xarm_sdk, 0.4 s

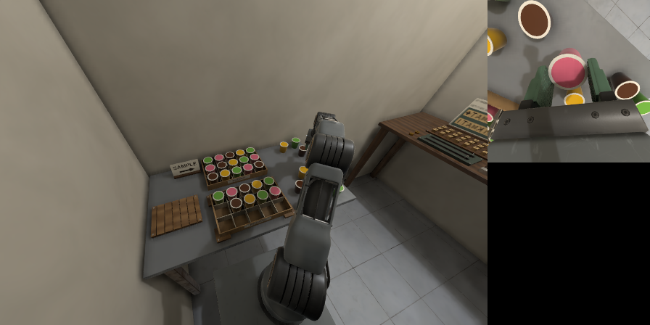R 537 -411 126, 19 -18 -96, -69 -73 0, 50. Camera 18 141 662, 68 -22 -70, -31 -95 0
arm.set_servo_cartesian([537.4, -410.9, 125.5, -179.9, -15.2, -43.3])
arm.set_gripper_position(451)

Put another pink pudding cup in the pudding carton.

arm.set_servo_cartesian([509.1, -317.0, 145.2, -180.0, -15.0, -43.3])
arm.set_gripper_position(433)
